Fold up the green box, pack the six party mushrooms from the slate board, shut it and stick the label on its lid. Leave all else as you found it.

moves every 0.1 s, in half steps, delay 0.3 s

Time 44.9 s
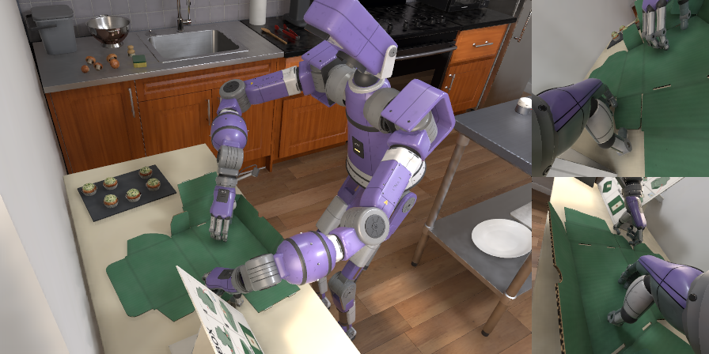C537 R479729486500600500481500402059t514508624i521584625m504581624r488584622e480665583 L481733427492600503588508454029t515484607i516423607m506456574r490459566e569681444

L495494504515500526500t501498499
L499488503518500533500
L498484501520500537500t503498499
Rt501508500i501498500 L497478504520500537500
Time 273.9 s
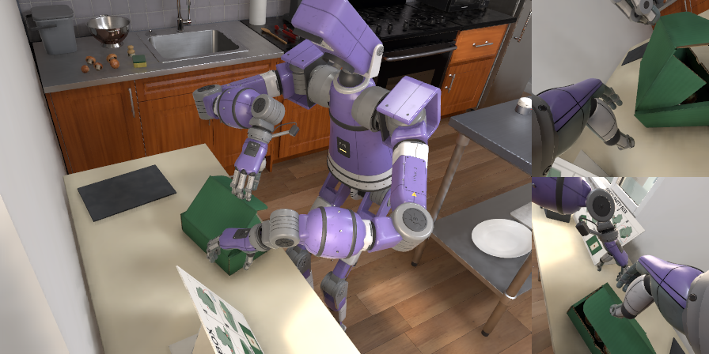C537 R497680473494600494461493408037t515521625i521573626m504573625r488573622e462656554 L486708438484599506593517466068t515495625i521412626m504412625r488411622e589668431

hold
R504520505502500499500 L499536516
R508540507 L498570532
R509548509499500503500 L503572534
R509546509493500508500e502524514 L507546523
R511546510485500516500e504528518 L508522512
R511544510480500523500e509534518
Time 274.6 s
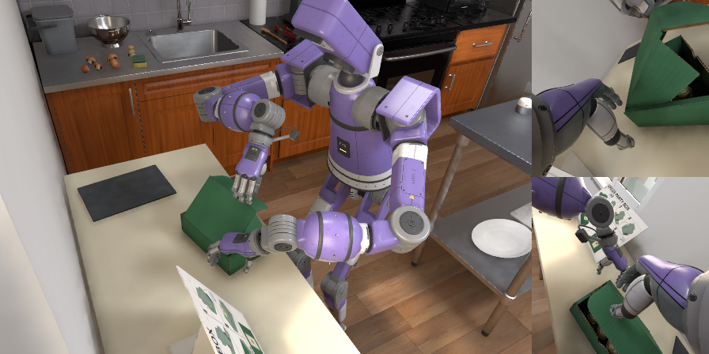C537 R498686474494600495461493408037t515521625i521573626m504573625r488573622e463659555 L486719442484599506593517466068t515495625i521412626m504412625r488411622e589673433

R511538510473500531500i500499500e512540516
R508532507468500535500
R504528503470500534500
R497524499473500528500
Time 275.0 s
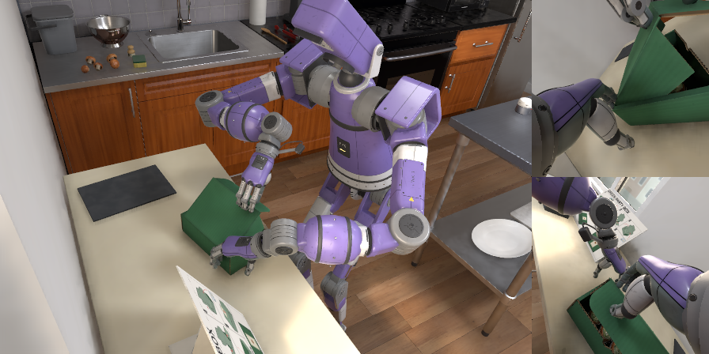C537 R500694476479596481463475410037t515521625i521573626m504573625r488573622e464666559 L487721444484599506593517466068t515495625i521411626m504412625r488411622e590674433

R493526494483500519500
R492528493489500514500
R496530495490500511500
R501532502489500514500t500502499e509520509
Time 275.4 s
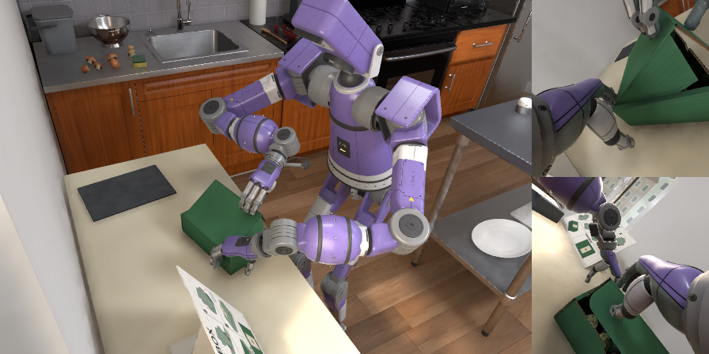C537 R499699475461585464471452417037t515520625i521572626m504573625r488573622e467674562 L487721444484599506593517466068t515495625i521411626m504412625r488411622e590675433

R503530507485500516500e511522508
R506526508484500518500e515526508 Li501500499
R509526509483500519500e518530509
R511524510485500516500
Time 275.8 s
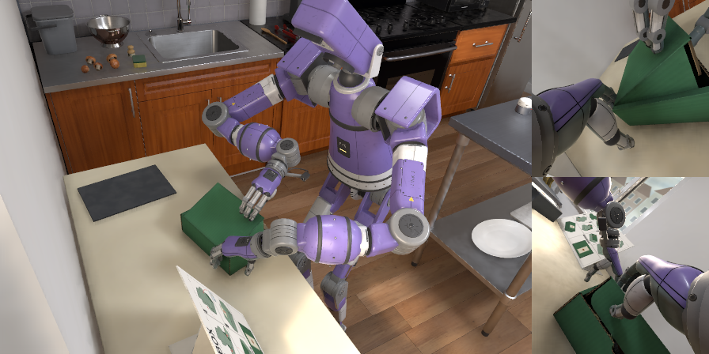C537 R500704475453578458476443422037t515521624i521573626m504573625r488573622e469678563 L487721444484599506593517466068t515495625i521411626m504412625r488411622e590675433

R509518509500500500500
R503508505516500483500
R499504503525500473500i500497499 Li500500501
R500504504527500469500t500500501e486476493
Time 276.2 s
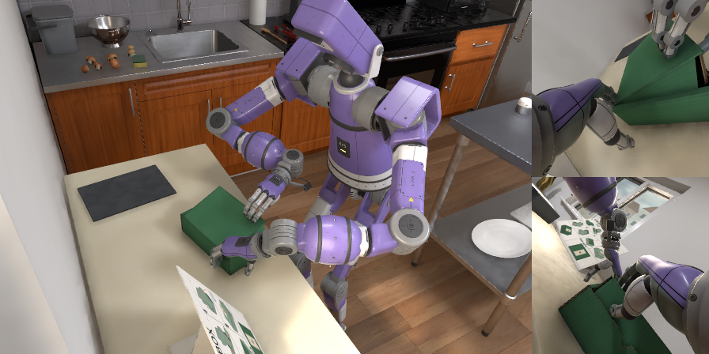C537 R502708477447570452481435426037t515521624i521575626m504573625r488573622e472683565 L487721444484599506593517466069t515495625i521411625m504412625r488411622e590675433

R502506504528500471500t500499501i500496499
R501506502528500471500i500495499
R501508502527500472500
R500508500526500470500i500495500e488474494
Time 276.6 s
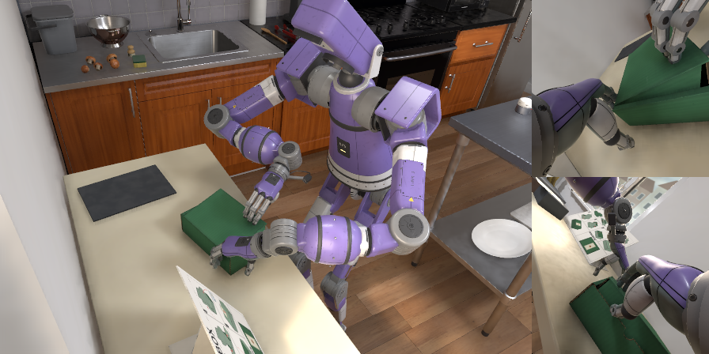C537 R502709478463586466470454416038t515521624i521575625m504573625r488573622e469678564 L487721444484599506593517466069t515495625i521411626m504412625r488411622e590675433

R500512500527500472500
R499512498525500473500i501496500
R500510500522500476500
R497506499517500481500
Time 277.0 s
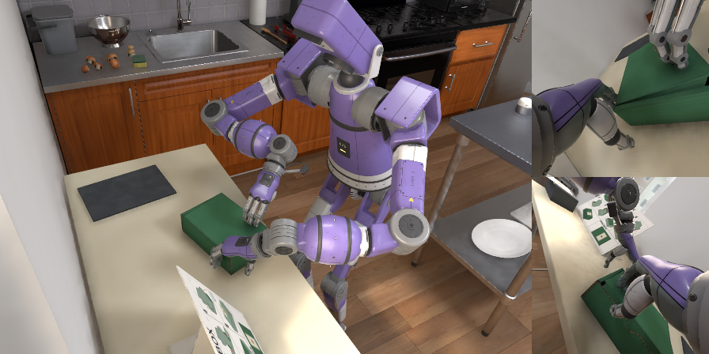C537 R503711479481597483463477410037t515521625i521572625m504573625r488573622e467674563 L487721444484599506593517466069t515495625i521411626m504412625r488411622e590674433

R497504499512500488500
R499504498506500493500i500499500
R500502500503500496500
Ri499500500
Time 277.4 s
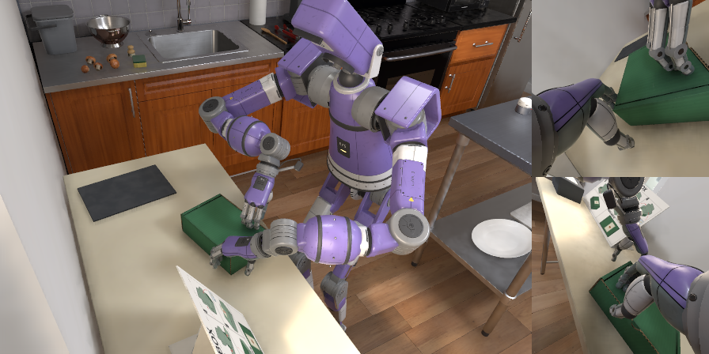C537 R503713479495600495461494408036t515521625i522570625m504573625r488573622e466672562 L487721444484599506593517466069t515495625i521411626m504412625r488411622e590675433

Ri499500500
R500502500i499500500
R500498500i500501500 L499494498501498502500t500498500i500502500m500503500r500502500
R496482502 L499464489502494504500t500496500i500504500m500505500r500505500
R490462502i500501500 L501430479501488506500i500504500m500505500
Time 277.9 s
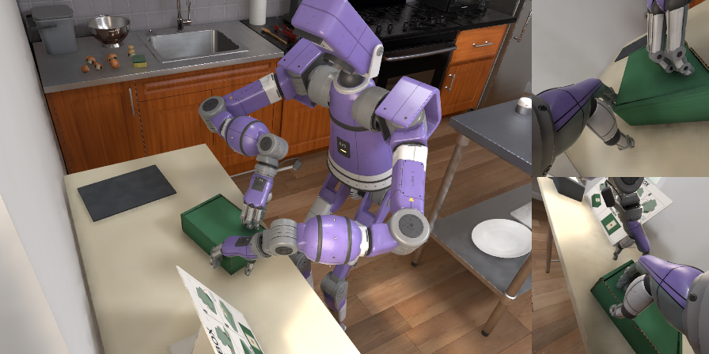C537 R503713479496600496461495408036t515521625i521571625m504573625r488573622e466671562 L487721444484599506593517466069t515495625i521411626m504412625r488411622e590675433

R464452513i500501500e481460525 L512408483501478511500t500496500i500504500m500505500r500505500e534464479
R434452525e476450556 L525408497504472514500t500496500i500504500r500504500e553466481
R414452534e478448579 L542412504503470516500i500504500
R414456538500496500500e485452585 L558424510503470516500i500501500
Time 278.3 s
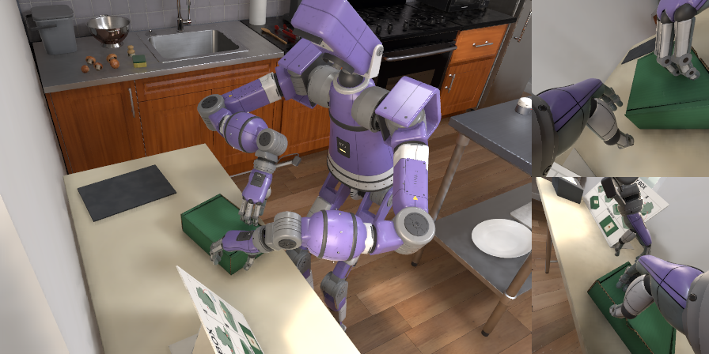C537 R501707480496600497461495408037t515521625i521572625m504573625r488573622e464668564 L488710441479598505594521474060t515491625i521416626m504417625r488416622e594670431

R421464535500490500500 L572430512501470517500t501493500i500504500m500503500
R428470530498482501500 L583434516501472517500t500499500i500501500m500501500
R440478524497474499500 L583438516501474515500m500499500
R444482522499470498500 L578442514502476514500i500499500
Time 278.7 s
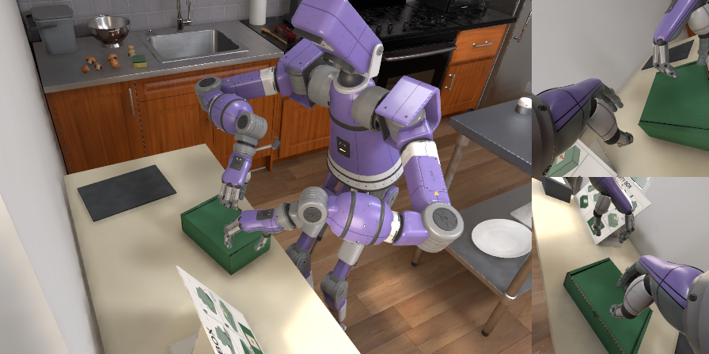C537 R483698488496600496464495407037t515521625i521572625m504573625r488573622e460658580 L499693442467594500594533496053t515487625i521419626m504420625r488419622e610665429

R449486522499466498500 L550462507502484510500m500499500
R451488519497464499500 L519488502
R451490519497462499500 L500500500
R453490518497462499500
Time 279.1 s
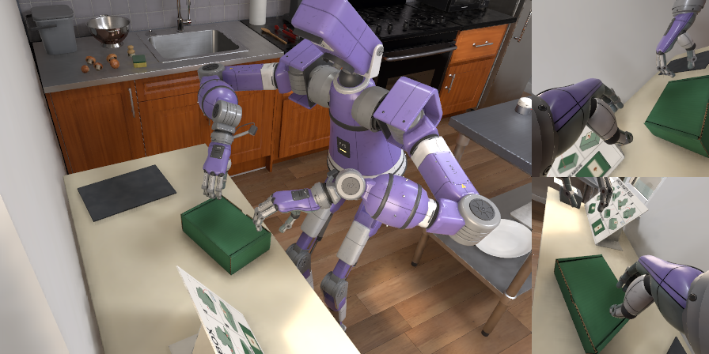C537 R472694492498600495484495401037t515521625i521572625m504573625r488573622e461652592 L513681445458590495590543511053t515487625i521420626m504419625r488419622e627660431

R455490517497462499500
R457490516497464499500
R474494510497476499500
R491498504
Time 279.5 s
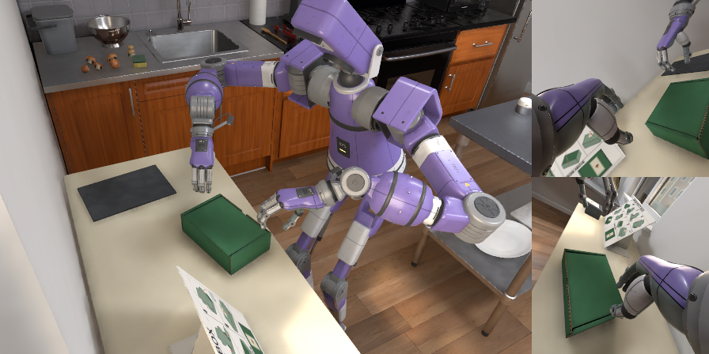C537 R462692496500600492510492401037t515521625i521572625m504573625r488573622e462650597 L513681445458591495590543511053t515487625i521420626m504419625r488419622e627659431

hold
hold
hold
hold
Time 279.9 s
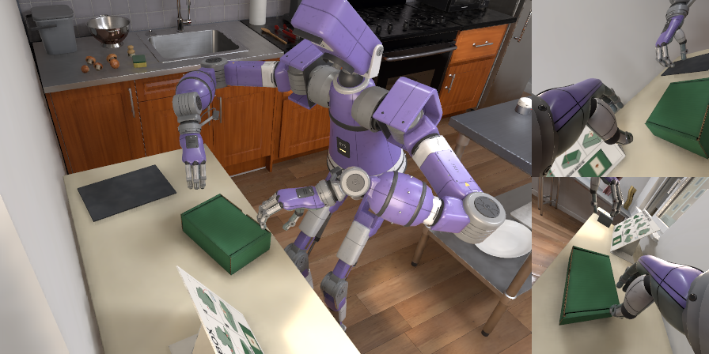C537 R459691497502600491521491403037t515521625i521572625m504573625r488573622e463650597 L513681445458591495590542511053t515487625i521420626m504419625r488419622e627659431

hold
B500502498
B500508494
B501516487
B502523481
B503529476
B503533473
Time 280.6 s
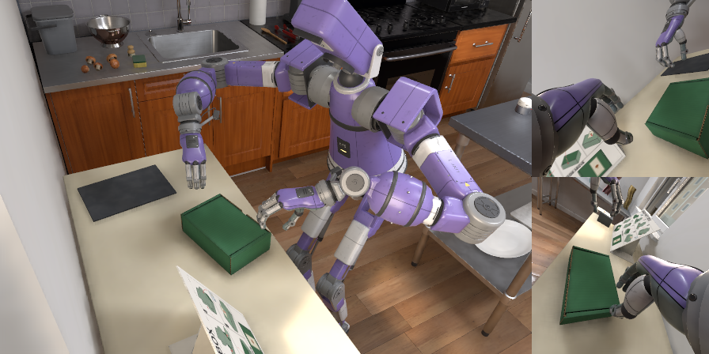C537 R459691498502600491520491402037t515521625i521572625m504573625r488573622e465650597 L513681445458591495590542510053t515487625i521420626m504419625r488419622e627660428

B503534472
B503532473
B503527477
B502521482
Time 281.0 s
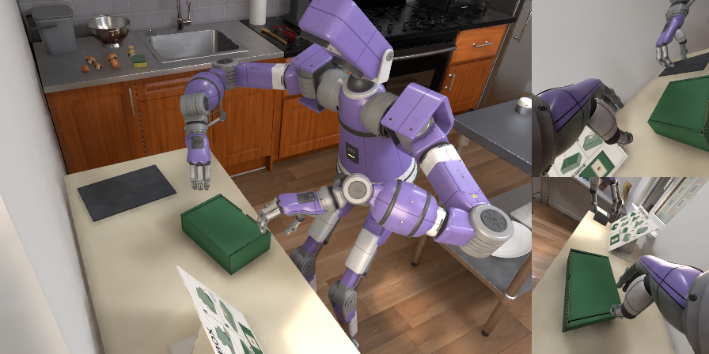C537 R464691496501600491513491401037t515521625i521572625m504573625r488573622e477650595 L513681439458591498591542504053t515487625i521420626m504419625r488419622e626660414

B501513488
hold
hold
hold
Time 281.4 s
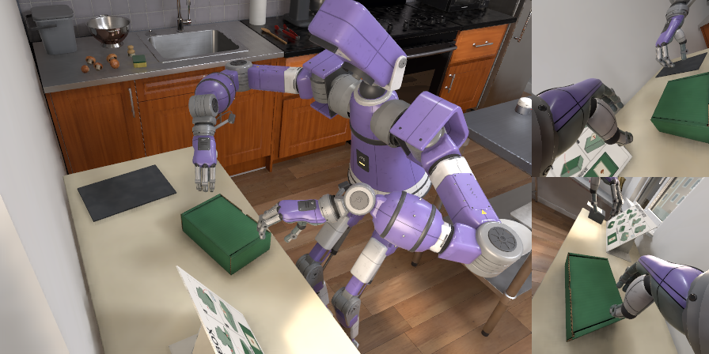C537 R467691494500600491507491401037t515521625i521572625m504573625r488573622e485650593 L513681435458591501591542498053t515487625i521420626m504419625r488419622e624659405

hold
hold
hold
hold
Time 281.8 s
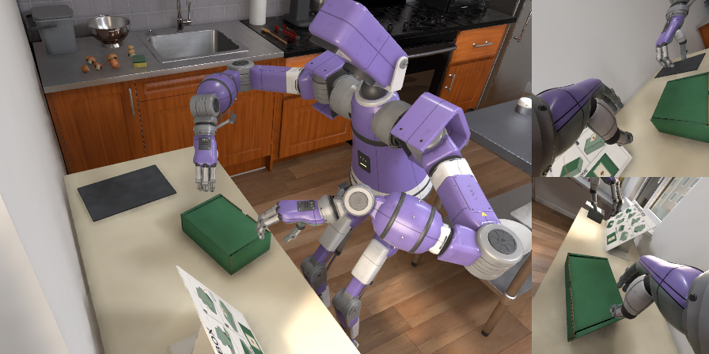C537 R467691495501600491506491401037t515521625i521572625m504573625r488573622e485650593 L513681435458591501591542498053t515487625i521420626m504419625r488419622e624659405

hold
L499500498
L499498485498498501500
L499496465495494504500e514478498
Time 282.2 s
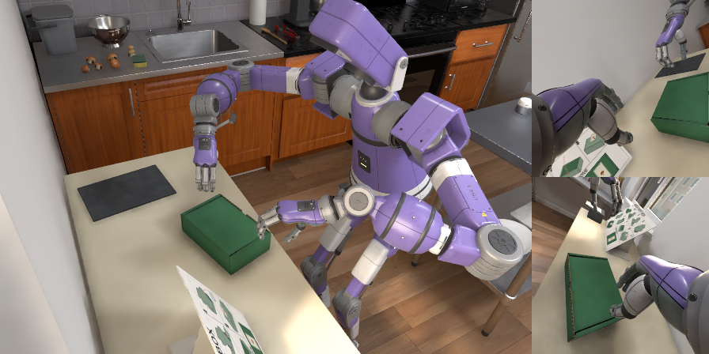C537 R467691495500600491506491401037t515521625i521572625m504573625r488573622e485650593 L513681435458591501591542498053t515487625i521420626m504419625r488419622e624659405

L500492438493490508500e525462497
L504488414490488511500e535450499
L514482389486484513500e548446504
L531474366484480517500e563442512
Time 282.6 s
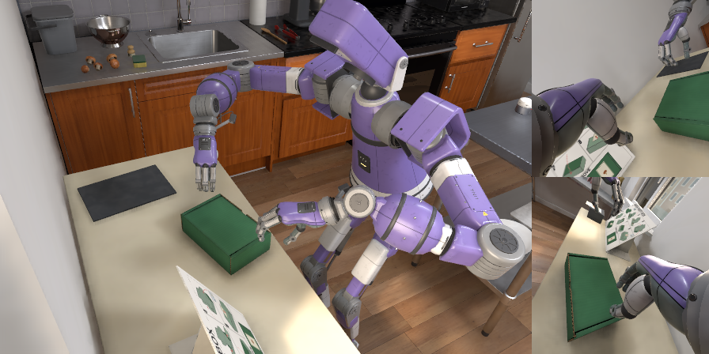C537 R467691495500600491506491401037t515521625i521572625m504573625r488573622e485650593 L513680430456590498590544499053t515487625i521420626m504419625r488419622e627656404

L553468346484478518500e576442521
L579464334483478521500
L608462331483476521500
L638468344485476520500
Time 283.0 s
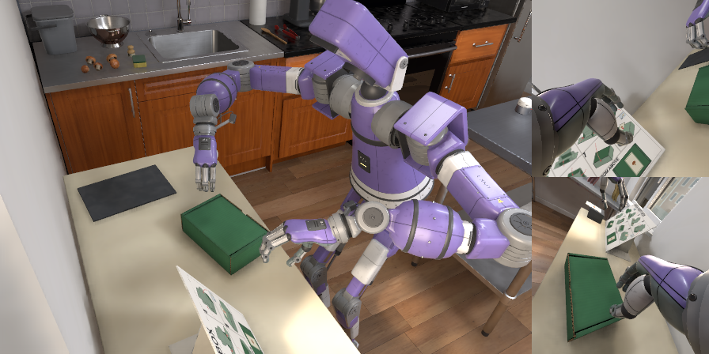C537 R467691495500600491506491401037t515521625i521572625m504573625r488573622e485650593 L517676406448584484585553505053t515487625i521420626m504419625r488419622e639644407

L663476359490478520500
L680492384495480522500e594520577
L679516420499482521500e578532576
L676534446502484519500e572540581
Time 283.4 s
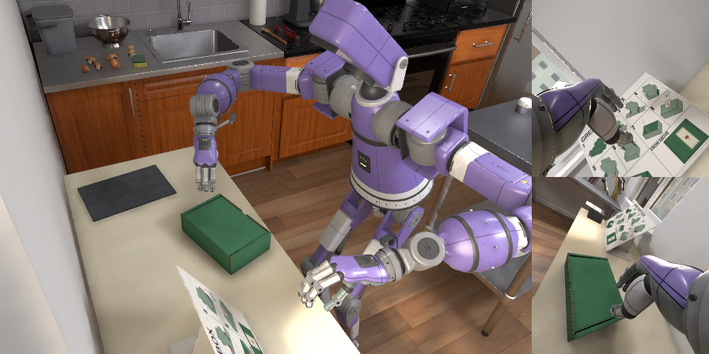C537 R467691495501600491506491401037t515521625i521572625m504573625r488573622e485650593 L540668372441573466574566512053t515487625i521420626m504419625r488419622e658637418

L653550476506488517500e556552575
L629558496509492518500e542554564
L603562511510496517500e527548558
Re500504500 L575554518510498513500e519540544
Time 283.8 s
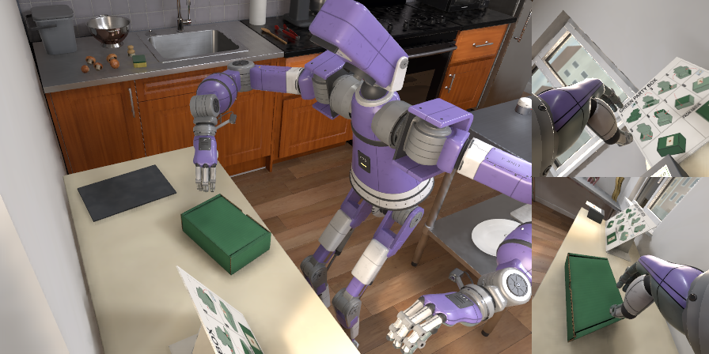C537 R468691495501600491506491401037t515521625i521572625m504573625r488573622e485650593 L576672356435564459562576520053t515487625i521420626m504419625r488419622e673646434

L548542517509500509500e512530534
L527524510504500505500e505520520
L511512504e502508508
Le502500504
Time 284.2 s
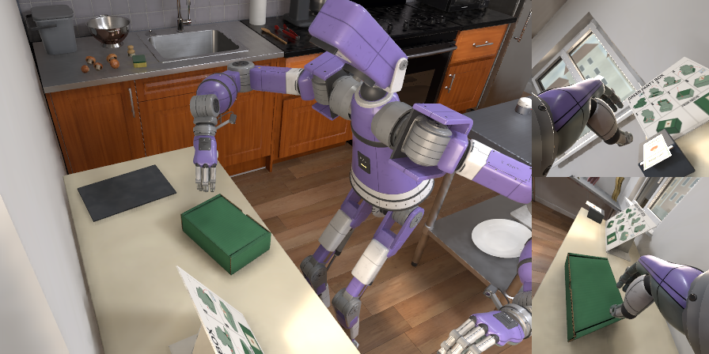C537 R467691495500600491506491401037t515521625i521572625m504573625r488573622e485650593 L596683359430559461553581527053t515487625i521420626m504419625r488419622e677655444

hold
hold
hold
hold
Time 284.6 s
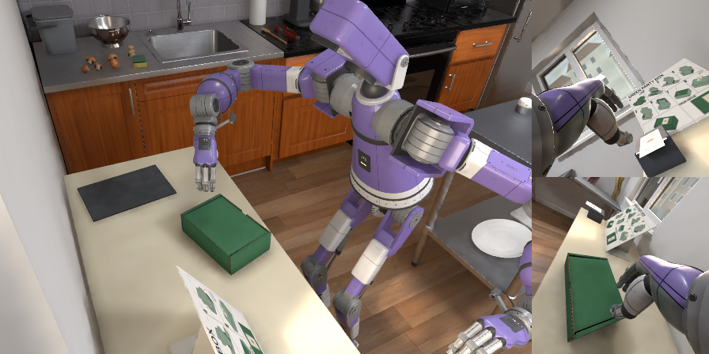C537 R467691495501600491506491401037t515521625i521572625m504573625r488573622e485650593 L598685360429559462552581528053t515487625i521420626m504419625r488419622e677656445

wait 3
Le499492494
Le501474488
Le501466484
Le498464486
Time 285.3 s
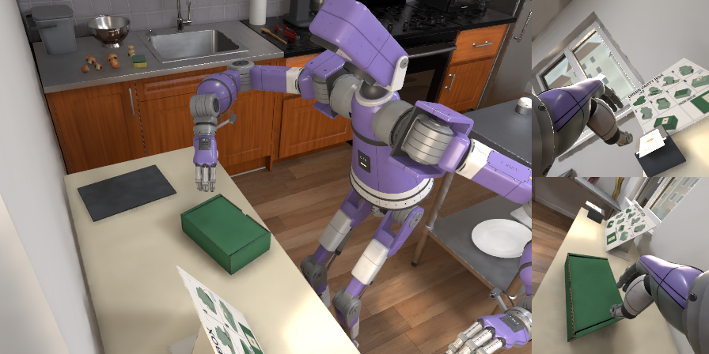C537 R467691495500600491506491401037t515521625i521572625m504573625r488573622e485650593 L598685360429559462552581528053t515487625i521420626m504419625r488419622e677655444

Le497462484
L500504500e493464481
Re500496500 Le493460481
Le491460480
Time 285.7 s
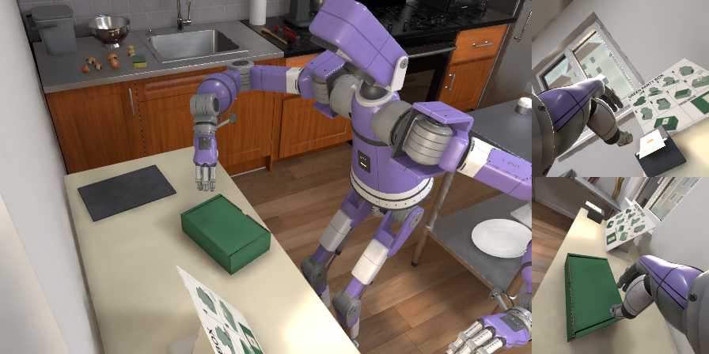C537 R467691495500600491506491401037t515521625i521572625m504573625r488573622e485650593 L598685360429559462552581528053t515487625i521420626m504419625r488419622e677648441

Le491460480
Le488466479
Le485462478
Le483464479
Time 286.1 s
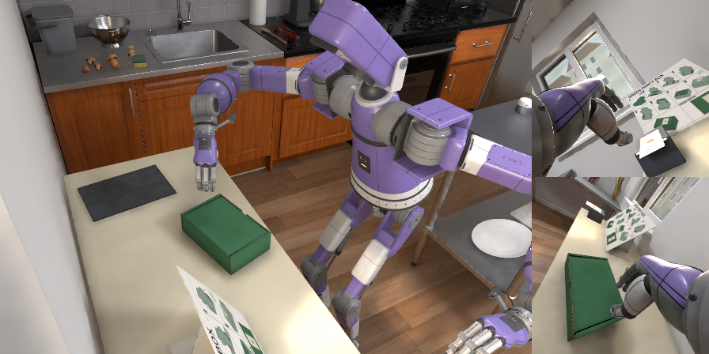C537 R467691495500600491506491401037t515521625i521572625m504573625r488573622e485650593 L598685360429559462552581528053t515487625i521420626m504419625r488419622e675640437

Le481464478
Le482468480
Le478468477
Le475468476
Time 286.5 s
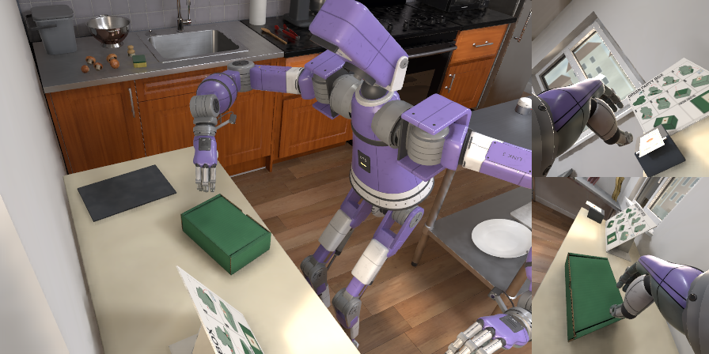C537 R467691495500600491506491401037t515521625i521572625m504573625r488573622e485650593 L598685360429559462552581528053t515487625i521420626m504419625r488419622e672632433

Le476470478
Le477474480
Le475474481
Le473476480
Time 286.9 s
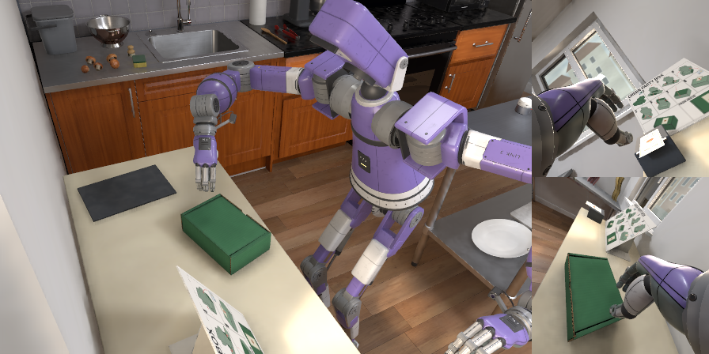C537 R467691495500600491506491401037t515521625i521572625m504573625r488573622e485650593 L598685360429559462552581528053t515487625i521420626m504419625r488419622e667626429

Le474478482
Le473480480
Le473480480
Le471482481
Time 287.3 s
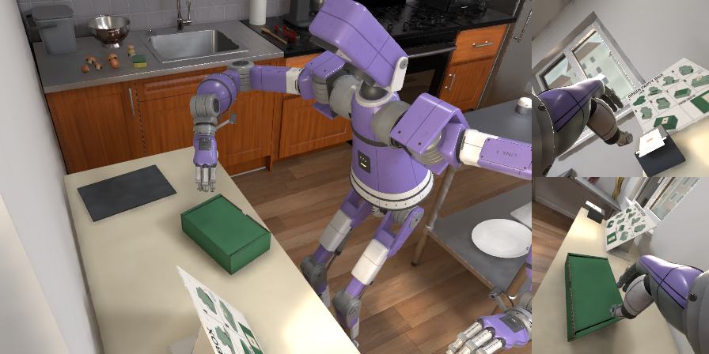C537 R467691495500600491506491401037t515521625i521572625m504573625r488573622e485650593 L598685360429559462552581528053t515487625i521420626m504419625r488419622e662621425

Le468484480
R498502501 L500504500t500498500i500502500m500502500r500502500e468488480
R482498509500492500500 L489528492499500503500t500495500i500505500m500505500r500505500e479524475
R464500517500484500500 L477566484498500505500i500505500m500505500r500505500
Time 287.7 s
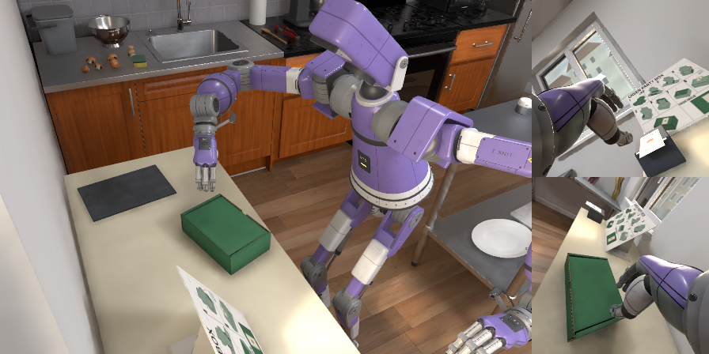C537 R467691495500600491506491401037t515521625i521572625m504573625r488573622e485650593 L598685360429559462552581528053t515487625i521420626m504419625r488419622e656617420

R453502522500478500500 L468588480497500508500t500495500i500506500m500505500r500505500
R449502524500476500500 L466590481495500509500t500495500i500506500m500505500r500505500
R448500525500476500500 L470578483495498509500i500506500m500505500r500505500
R449500524500476500500 L473570486494498507500t500496500i500506500m500505500r500506500
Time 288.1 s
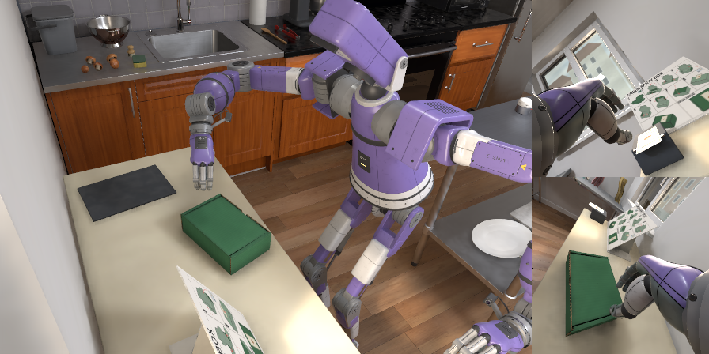C537 R463691497501600491513491401037t515521625i521572625m504573625r488573622e485651592 L595694358427557461550582527044t515483625i521424626m504424625r488423622e653628415

R464500517500482500500 L471556485496498506500t500495500i500506500m500505500r500506500
L467538482t500495500i500506500m500505500r500506500
L464520480t500495500i500506500m500505500r500506500
L464510480t500495500i500506500m500505500r500506500
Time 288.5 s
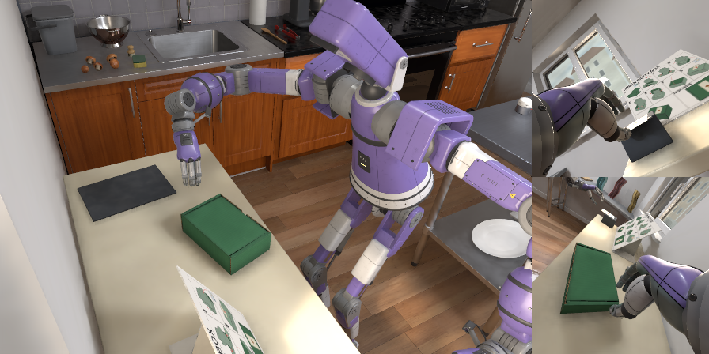C537 R452691502503600491530491405037t515521625i521572625m504573625r488573622e483652587 L589709354424551459545586524032t515478625i521432626m504430625r488430622e650647412

L467506482500500500500t500494500i500506500m500505500r500506500
R498502501 L476502487t500494500i500506500m500505500r500506500
L488500493t500494500i500507500m500505500r500506500
L495500498t500494500i500507500m500505500r500506500
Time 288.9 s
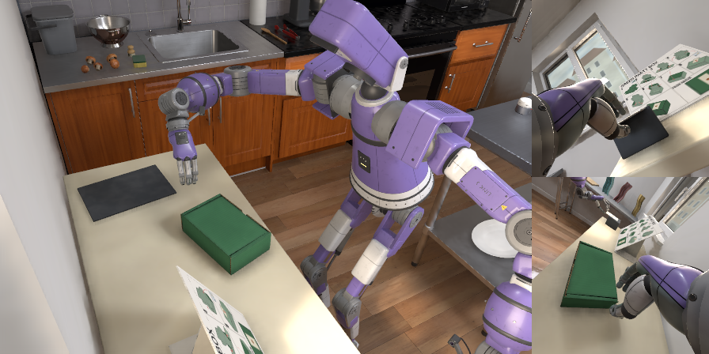C537 R452691502503600491532491406037t515521625i521572625m504573625r488573622e483652587 L581713350424550459544587524019t515472625i521439626m504436625r488438622e647653412

Lt500494500m500505500r500506500
Lt500494500i500501499m500505500r500505500
Lt500494500i500500499m500505500
Lt500497499i500504499m500501500r500503499
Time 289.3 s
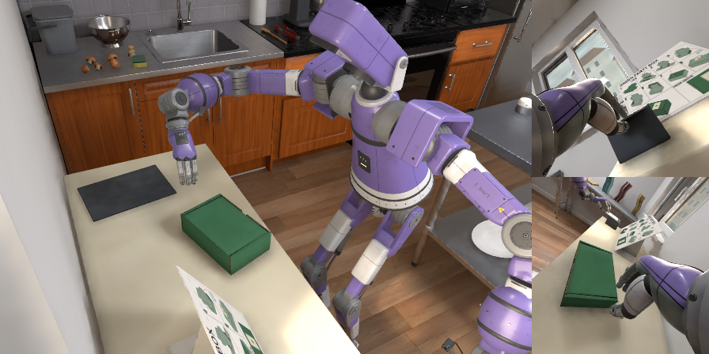C537 R452691502503600491532491406037t515521625i521572625m504573625r488573622e483652587 L579713349424550459544587524006t515465625i521446627m504442625r488445622e646654412

L497502499t500492497i499508498m500501499
hold
hold
hold
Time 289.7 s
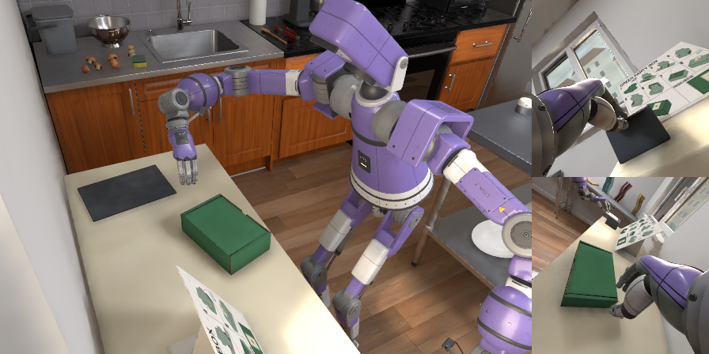C537 R452691503503600491531491406037t515521625i521572625m504573625r488573622e483652587 L579713349424550459544587524002t515463626i521447626m504446626r488449622e646654412

Lt501493498
hold
L500492500
L503478501
L504466503
